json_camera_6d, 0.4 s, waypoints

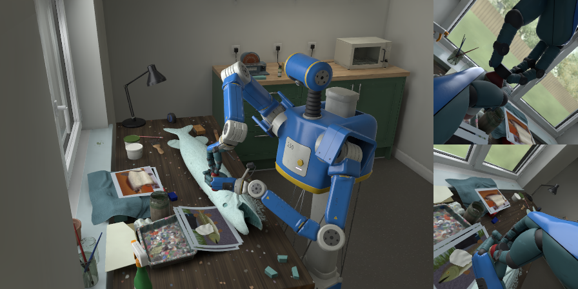R -7 96 1592, -1 91 42, -56 -35 75, 15, tips 18 33 124, 17 64 126, 3 62 125. L -39 119 1663, -58 -33 74, 81 -21 55, 0, tips 35 -75 95, 20 -37 77, 6 -34 71. Base. Camera 1072, 0 -91 -41
{"right": {"position": [-0.007, 0.096, 1.592], "rotation": [-0.830, 0.229, -0.508, -0.557, -0.352, 0.752], "gripper": 0.015, "thumb": [0.018, 0.033, 0.124], "index": [0.017, 0.064, 0.126], "middle": [0.003, 0.062, 0.125]}, "left": {"position": [-0.039, 0.119, 1.663], "rotation": [0.024, -0.921, -0.389, 0.812, -0.210, 0.545], "gripper": 0.000, "thumb": [0.035, -0.075, 0.095], "index": [0.020, -0.037, 0.077], "middle": [0.006, -0.034, 0.071]}, "base": [0.000, 0.000, 0.000]}

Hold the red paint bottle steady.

{"right": {"position": [-0.003, 0.096, 1.591], "rotation": [-0.643, 0.314, -0.698, -0.765, -0.267, 0.585], "gripper": 0.000, "thumb": [0.016, 0.063, 0.110], "index": [0.020, 0.038, 0.115], "middle": [0.005, 0.049, 0.119]}, "left": {"position": [-0.040, 0.118, 1.666], "rotation": [0.015, -0.924, -0.382, 0.816, -0.209, 0.539], "gripper": 0.000, "thumb": [0.031, -0.090, 0.078], "index": [0.020, -0.035, 0.069], "middle": [0.005, -0.036, 0.068]}, "base": [0.000, 0.000, 0.000]}
